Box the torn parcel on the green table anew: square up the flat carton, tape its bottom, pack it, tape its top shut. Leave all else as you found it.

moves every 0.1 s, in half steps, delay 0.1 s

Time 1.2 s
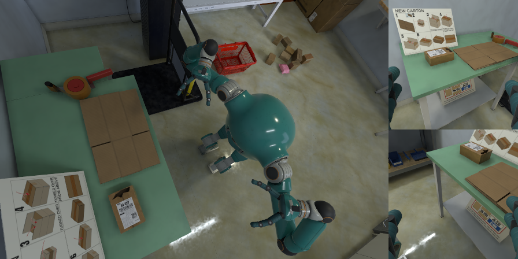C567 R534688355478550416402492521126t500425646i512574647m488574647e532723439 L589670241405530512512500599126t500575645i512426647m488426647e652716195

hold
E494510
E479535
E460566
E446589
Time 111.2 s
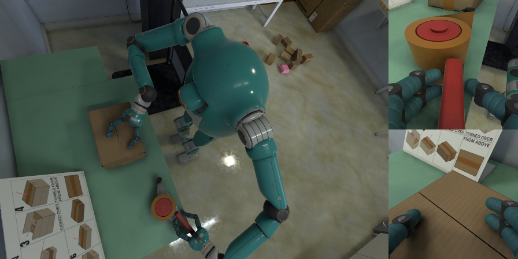C567 R456704303455547424412490546081t500450645i512548646m488548647e462688418 L529728223440547565574500568026t500522645i512479647m488479647e614675234

Lt500495500i500505500m500505500
Lt500495500i500505500m500505500
Lt500496499i500504499m500504499
Rt500502500 L498500499t500485493i500512495m500512495
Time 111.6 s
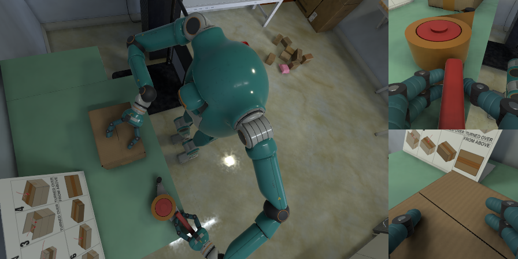C567 R456704303455547424412490546081t500450645i512548646m488548647e462688418 L529728223440547565574500568016t500517645i512483646m488484646e614675234

Lt500476487i500519491m500519491
Rm500494500 Lt500473485i500521490m500521490
Lt500473486i500521491m500522491
Rt500502501
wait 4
Rt500502500 L500502500
hold
Rt500503500
hold
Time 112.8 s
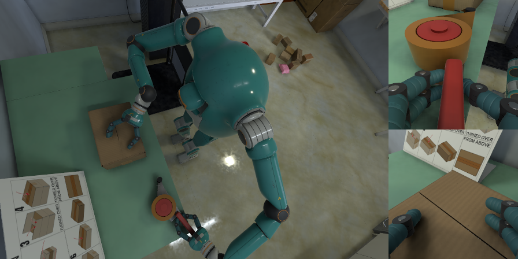C567 R456704303456547424412491546081t500451645i512548646m488549647e462688418 L529728223440547565573500568016t500516645i512484646m488484646e614675234

Rm500493499
L498494499
Rm500493500 L498456499
L498412499
L496394500499502502500i500523490e523436488
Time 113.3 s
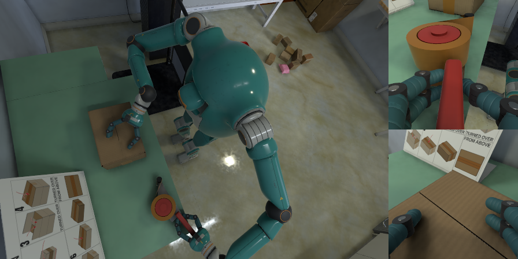C567 R456704303456547424411491546081t500451645i512548646m488549646e462688418 L529722223440547565573500568016t500516645i512483647m488484646e615673234

Rt500503501m500492500 L488396503498504505500e516440489
L474404508492506512500
Rm500492501 L461414513486510518500
L448428518480514524500
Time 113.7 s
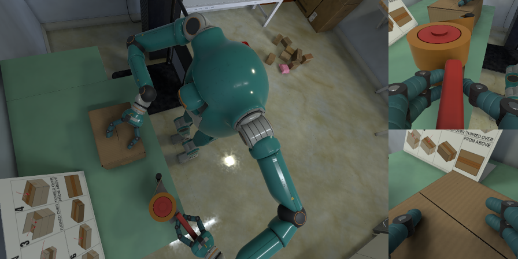C567 R456704303456547424411491545081t500451646i512548646m488549646e462688418 L525699225440548564576509564016t500516645i512483647m488484646e619659231

L435436523476516529500
L429444525473518532500e474504489
Rm500492500 L428446525470518533500e467502485
L427444526470518533500e462502483
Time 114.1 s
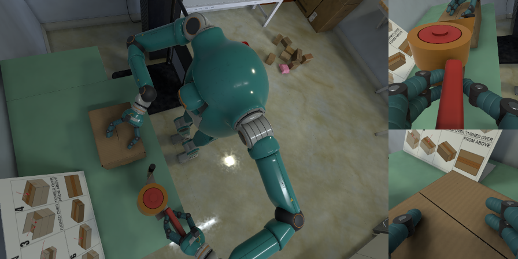C567 R456704303456547424412491546081t500451646i512548646m488548647e462688418 L510687230438548562578538549015t500516645i512483647m488484646e613659228

L427446526473518532500e457504483
L427446526473518532500
Rt500503500 L428444525472516533500
L428446525473516532500
